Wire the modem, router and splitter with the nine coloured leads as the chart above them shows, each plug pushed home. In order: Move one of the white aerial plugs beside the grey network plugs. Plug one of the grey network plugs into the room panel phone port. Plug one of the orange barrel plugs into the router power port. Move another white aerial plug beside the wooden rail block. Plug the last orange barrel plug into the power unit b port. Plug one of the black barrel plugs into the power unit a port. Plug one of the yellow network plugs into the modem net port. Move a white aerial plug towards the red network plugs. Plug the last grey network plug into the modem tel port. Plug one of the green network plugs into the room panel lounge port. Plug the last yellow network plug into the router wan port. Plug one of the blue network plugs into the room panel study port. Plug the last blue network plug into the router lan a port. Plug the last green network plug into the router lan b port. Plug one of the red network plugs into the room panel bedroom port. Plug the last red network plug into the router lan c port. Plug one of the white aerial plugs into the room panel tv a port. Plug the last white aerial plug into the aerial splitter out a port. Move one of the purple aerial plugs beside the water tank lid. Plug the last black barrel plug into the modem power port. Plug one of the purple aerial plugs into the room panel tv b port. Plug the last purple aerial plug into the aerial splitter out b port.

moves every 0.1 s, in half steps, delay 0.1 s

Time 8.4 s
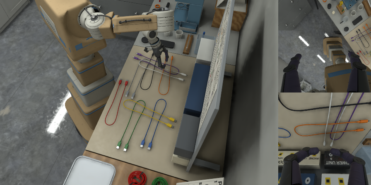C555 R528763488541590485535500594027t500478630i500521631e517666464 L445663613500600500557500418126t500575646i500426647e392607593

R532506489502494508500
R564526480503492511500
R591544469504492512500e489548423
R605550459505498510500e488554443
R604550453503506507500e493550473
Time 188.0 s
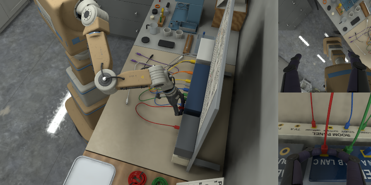C555 R543752403546588488528498596010t500486629i500512629e459690401 L444653613500600500557500418126t500575646i500426647e393597593

R500498500500500500500t500504498i500492497
Rt500499500i500501500
R500498500t500497500i500503500
Rt500495500i500505500
Rt500496500
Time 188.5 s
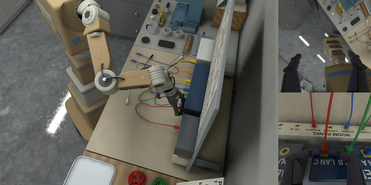C555 R543752403546588488528498596013t500484629i500513630e458691401 L445653613500600500557500418126t500575646i500426647e393597593

hold
Rt500498500
R495494501
R489484503497500501500t500500501i500501500
R481470505497498501500t500498501i500504500
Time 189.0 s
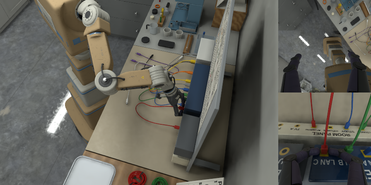C555 R543752403546588488528498596021t500480628i500517630e458691401 L445653613500600500557500418126t500575646i500426647e393597593

R469454512499492502500i500504501
R462446524499484502500e482474487
R461458556500470500500e478474486
R463476588500458500500e481490493
R469496608499452497500t500500501e487510502
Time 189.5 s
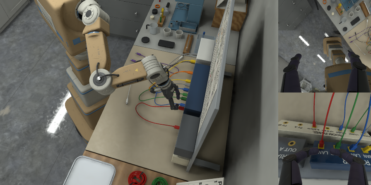C555 R536742410547588492516500599026t500478629i500521631e454686398 L445652613500600500557500418126t500575646i500426647e393597593

R475510614500450496500e492516505
R480516614503452495500
R481520615503454495500
R484522619504454493500
R486518615504456493500
